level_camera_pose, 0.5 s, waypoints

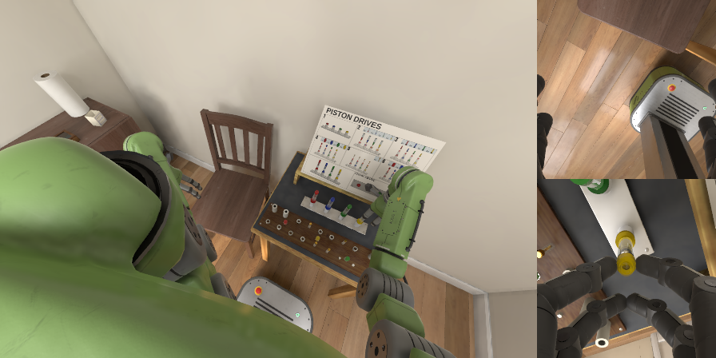R 400 716 293, 0 100 0, 78 0 63, 13, tips 18 -14 146, 18 15 146, -18 7 146, -18 -7 146. L -339 650 365, 0 100 0, 100 0 4, 126, tips 18 74 147, 18 -74 147, -18 -74 147, -18 74 147. Base. Camera 834, 0 84 55, 100 0 0
R600679323500600500578500563013t500500500i500500500m500500500r500500500 L415662341500600500600500504126t500500500i500500500m500500500r500500500 B500500500

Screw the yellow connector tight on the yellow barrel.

R599673324500600500555500583021t500497500i500503500m500509500r500491500
